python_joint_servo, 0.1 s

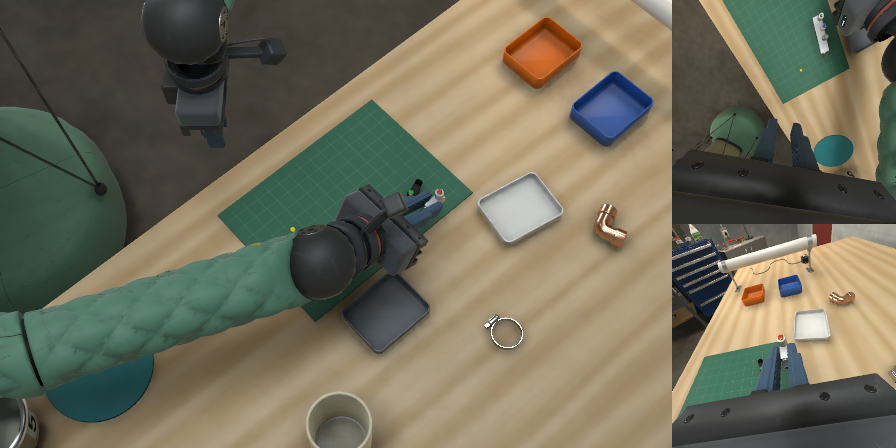R joints 92 34 -97 78 -46 28 -47, 1018 -33 91, 39 80 -45, 90 -44 -1, 11. L joints 105 18 -87 91 104 -97 -85, 759 -97 226, 0 1 -100, 36 -93 -1, 20. Torso joints 505. Camera 1171 -609 1201, -21 41 -89, 92 38 -4
right.servo_j([1.602, 0.591, -1.698, 1.354, -0.809, 0.496, -0.819])
right.gripper.move(0.011)
left.servo_j([1.836, 0.307, -1.525, 1.587, 1.812, -1.694, -1.476])
left.gripper.move(0.020)
torso.move(0.505)

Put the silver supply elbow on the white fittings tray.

right.servo_j([1.633, 0.476, -1.785, 1.239, -0.859, 0.376, -0.684])
right.gripper.move(0.000)
left.servo_j([1.836, 0.305, -1.524, 1.586, 1.812, -1.694, -1.476])
